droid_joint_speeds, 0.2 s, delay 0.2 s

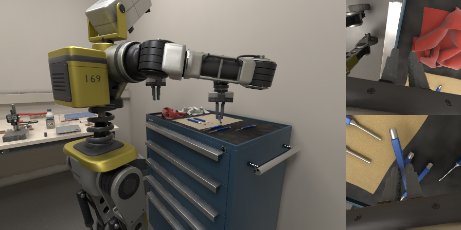R joints 78 54 -77 101 -97 95 19, 452 -260 448, 0 0 -100, 45 -89 0, 10. L joints 99 37 -91 108 -82 92 -37, 411 121 516, 1 0 -100, 95 -31 0, 16. Torso joints 486. Base. Camera -308 -557 614, 78 60 -20, 61 -79 0

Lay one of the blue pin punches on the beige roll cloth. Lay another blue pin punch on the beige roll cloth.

[0.05, -0.33, -0.05, -0.13, -0.01, 0.02, -0.47, 1.00, 0.00, 0.00, 0.00, 0.01, 0.00, 0.00, 0.01, 0.85, 0.001, 0.000, 0.000, 0.00]
